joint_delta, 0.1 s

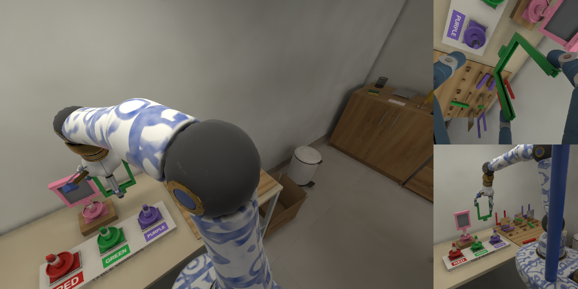R joints -29 5 -8 103 -9 55 26, 497 141 1174, 33 -1 -94, 94 -1 33, 115, tips 0 -64 146, 58 32 146, -57 32 146. Torso joints 585. Base. Camera 9 101 1619, 62 -45 -65, -59 -81 0

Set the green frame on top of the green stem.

R458515531502479493585485t500500500i486498501m514498500 B500500500
